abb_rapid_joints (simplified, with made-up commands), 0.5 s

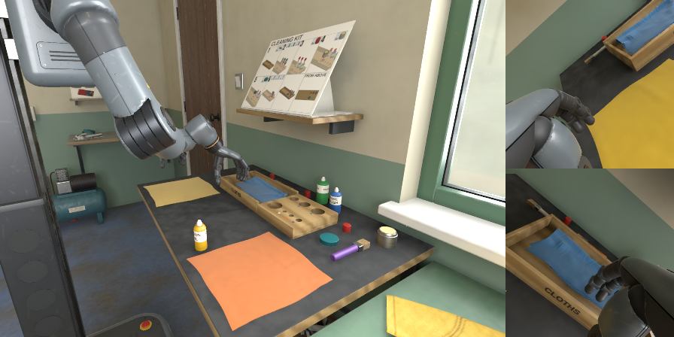R joints 12 32 -61 103 -10 -66 74, 473 -69 99, 1 1 -100, 100 -2 1, 68, tips 17 5 124, 27 89 125, 6 89 125, -16 88 121. L joints 26 81 -94 119 -25 -43 115, 368 261 97, 1 0 -100, -100 3 -1, 69, tips 16 -4 124, 27 -89 125, 6 -90 124, -16 -89 121. Torso joints 846. Camera 37 -895 417, 52 80 -29, 84 -55 -1
T_ROB_R: MoveAbsJ [12.5,32.0,-60.6,102.5,-9.7,-65.8,73.9], v10, fine, tool0;
T_ROB_R: g_MoveTo 67.6;
T_ROB_R: Set_thumb [16.7,4.9,123.9];
T_ROB_R: Set_index [27.4,88.8,125.1];
T_ROB_R: Set_middle [5.6,89.2,124.9];
T_ROB_R: Set_ring [-16.3,88.5,121.2];
T_ROB_L: MoveAbsJ [25.7,80.9,-94.0,119.2,-24.6,-43.3,114.9], v10, fine, tool0;
T_ROB_L: g_MoveTo 68.5;
T_ROB_L: Set_thumb [16.5,-4.4,123.8];
T_ROB_L: Set_index [27.4,-89.2,124.6];
T_ROB_L: Set_middle [5.6,-89.6,124.4];
T_ROB_L: Set_ring [-16.4,-89.4,121.3];
Set_torso [846.0];

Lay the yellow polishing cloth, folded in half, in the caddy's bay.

T_ROB_R: MoveAbsJ [10.6,23.9,-66.9,100.9,-17.7,-71.7,78.3], v200, fine, tool0;
T_ROB_R: g_MoveTo 70.8;
T_ROB_R: Set_thumb [16.8,3.0,123.8];
T_ROB_R: Set_index [27.1,90.1,125.0];
T_ROB_R: Set_middle [5.6,90.7,124.8];
T_ROB_R: Set_ring [-16.1,90.0,121.1];
T_ROB_L: MoveAbsJ [25.6,79.7,-94.0,118.0,-24.1,-43.3,114.6], v20, fine, tool0;
T_ROB_L: g_MoveTo 69.7;
T_ROB_L: Set_thumb [16.6,-3.5,123.8];
T_ROB_L: Set_index [27.4,-90.2,124.6];
T_ROB_L: Set_middle [5.6,-90.2,124.3];
T_ROB_L: Set_ring [-16.4,-90.3,121.3];
